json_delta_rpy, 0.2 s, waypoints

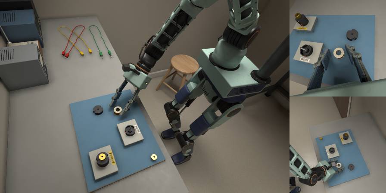R 563 91 49, 57 36 -74, 53 -85 0, 52. Camera 642 518 645, -26 -59 -76, -96 27 12

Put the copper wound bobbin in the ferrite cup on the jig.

{"arm": {"position": {"x": 0.0, "y": 0.0, "z": -3.0}, "rotation": {"roll": 0.0, "pitch": -0.1, "yaw": 0.0}}}
